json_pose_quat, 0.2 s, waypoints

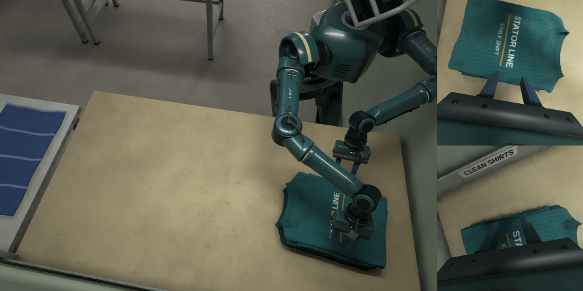R 673 -314 961, 37 -23 -90, -59 -81 -3, 45. L 466 -185 962, 47 -23 -85, -58 -81 -10, 45. Base. Camera 708 -744 1934, -45 16 -88, 32 95 1
{"right": {"position": [0.673, -0.314, 0.961], "rotation": [0.056, 0.926, -0.304, 0.216], "gripper": 0.045}, "left": {"position": [0.466, -0.185, 0.962], "rotation": [0.037, 0.911, -0.308, 0.270], "gripper": 0.045}, "base": [0.000, 0.000, 0.000]}

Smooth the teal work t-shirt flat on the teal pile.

{"right": {"position": [0.684, -0.300, 0.938], "rotation": [0.063, 0.927, -0.302, 0.213]}, "left": {"position": [0.472, -0.184, 0.938], "rotation": [0.051, 0.917, -0.303, 0.256]}}
